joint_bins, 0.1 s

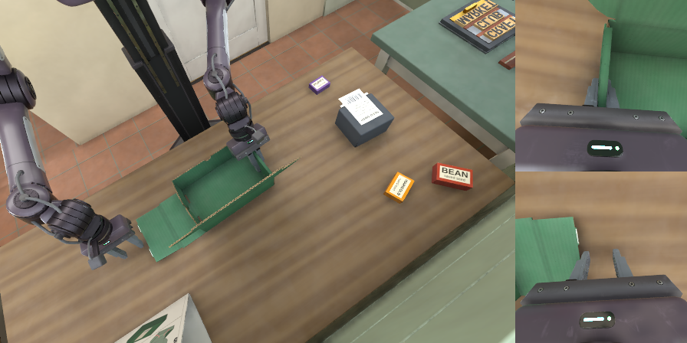R joints 3 22 3 76 -46 -58 41, 479 -340 28, 21 0 -98, 4 -100 0, 40. L joints -5 4 -31 84 23 -50 13, 468 93 22, 48 2 -88, 5 -100 0, 9. Torso joints 902. Base. Camera 786 -39 732, -39 15 -91, 54 84 -9

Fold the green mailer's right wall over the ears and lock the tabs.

128 127 127 126 130 130 127 92 128 128 128 128 128 128 128 0 128 128 128 128
